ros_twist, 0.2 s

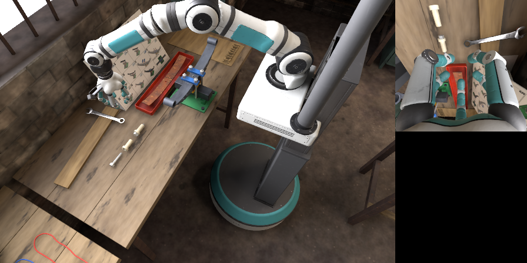R 667 299 1025, -6 -1 -100, 51 -86 -2, 53, tips 0 -34 147, 33 -11 147, 20 28 147, -20 27 146, -33 -10 146. Base. Camera 34 795 1923, 24 -47 -85, -89 -45 0

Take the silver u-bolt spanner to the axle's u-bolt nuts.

twist: {linear: {x: 0.043, y: 0.046, z: -0.230}, angular: {x: 0.00, y: 0.01, z: -0.41}}
gripper: {position: 0.053}
thumb: {thumb_x: 0.000, thumb_y: 0.000, thumb_z: 0.000}
index: {index_x: 0.000, index_y: 0.000, index_z: 0.000}
middle: {middle_x: 0.000, middle_y: 0.000, middle_z: 0.000}
ring: {ring_x: 0.000, ring_y: 0.000, ring_z: 0.000}
little: {little_x: 0.000, little_y: 0.000, little_z: 0.000}
cmd_vel: {linear: {x: 0.000, y: 0.000}, angular: {z: 0.00}}
